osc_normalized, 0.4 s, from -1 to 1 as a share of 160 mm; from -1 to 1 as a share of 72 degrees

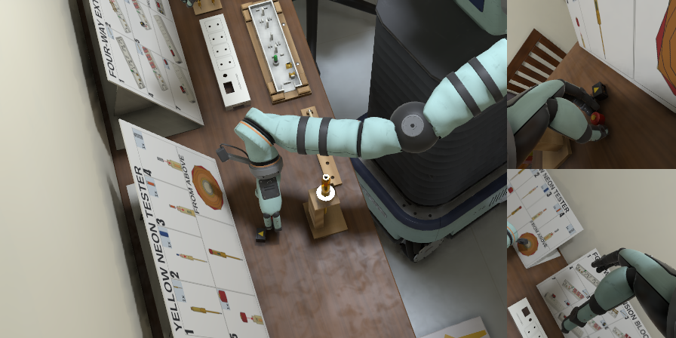R 518 -181 1167, 0 0 -100, 100 0 0, 81, tips 13 -10 103, 18 89 104, 3 90 105. L 616 111 813, 0 0 -100, -35 -94 0, 26, tips 13 -20 105, 20 -58 105, 5 -59 105. Base. Camera 922 689 2380, -19 -39 -90, -82 56 -7

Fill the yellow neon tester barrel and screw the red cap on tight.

[0.000, 0.000, 0.000, 0.000, 0.000, 0.000, -1.00, 0.000, 0.000, 0.000, 0.000, 0.000, 0.000, 0.000, 0.000, 0.000, -0.009, 0.006, 0.001, 0.000, 0.000, 0.000, 0.36, 0.000, 0.000, 0.000, 0.000, 0.000, 0.000, 0.000, 0.000, 0.000, 0.000, 0.000, 0.000]
